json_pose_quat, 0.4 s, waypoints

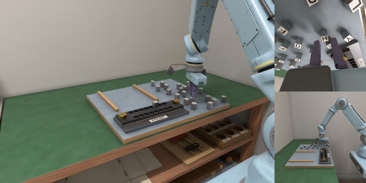R 493 -164 68, 0 0 -100, -92 39 0, 21. Camera -37 391 363, 81 -46 -37, -50 -87 0
{"arm": {"position": [0.493, -0.164, 0.068], "rotation": [0.002, 0.552, -0.834, 0.000], "gripper": 0.021}}

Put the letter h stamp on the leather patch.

{"arm": {"position": [0.492, -0.164, 0.048], "rotation": [0.001, 0.554, -0.832, 0.001]}}
